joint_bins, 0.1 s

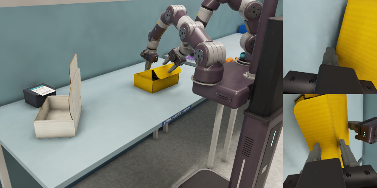R joints -41 14 37 110 -119 28 65, 437 16 139, 65 2 -76, 76 1 65, 48. L joints -19 66 -9 75 -7 37 -64, 605 20 78, 22 0 -98, -98 -2 -22, 0. Torso joints 703. Base. Camera -487 1075 601, 67 -62 -42, -67 -74 3

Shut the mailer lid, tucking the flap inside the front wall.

129 129 128 127 127 128 128 130 128 127 129 131 127 126 129 0 128 128 128 128
